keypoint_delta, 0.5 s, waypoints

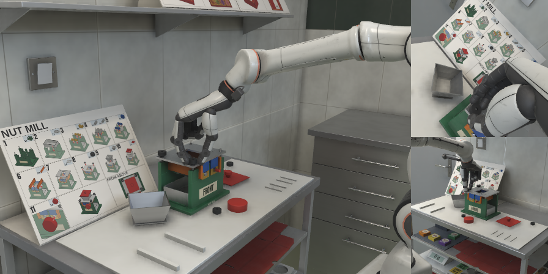R -26 360 1081, -5 100 1, -97 -5 23, 18, tips 21 46 177, 34 85 179, 9 85 178, -14 57 94, -30 56 84. Base. Camera 530, 0 27 96, 100 -2 0

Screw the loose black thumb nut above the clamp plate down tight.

R500501496480500502521502506t505540484i496478492m499481491r500500496l501500496 B500500500
